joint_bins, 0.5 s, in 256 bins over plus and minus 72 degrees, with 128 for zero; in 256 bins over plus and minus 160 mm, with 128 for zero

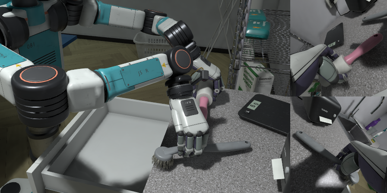R joints 90 20 -91 86 51 -100 107, 619 -73 950, 0 0 -100, 72 -69 0, 10, tips 16 35 121, 21 62 122, 4 60 122, -13 58 120, -27 60 108. L joints 69 50 -65 111 43 -85 65, 571 202 945, 0 0 -100, -98 -18 0, 48, tips 16 -13 122, 21 -77 123, 4 -76 123, -13 -76 119, -28 -74 108. Torso joints 382. Camera 758 -618 1433, -39 77 -51, 89 45 -1

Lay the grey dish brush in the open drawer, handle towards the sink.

135 128 130 128 133 124 125 0 127 127 129 128 128 128 128 128 128 128 128 128 128 128 128 134 127 132 129 135 121 125 92 127 127 127 128 127 128 128 128 128 128 128 128 128 125 128 128
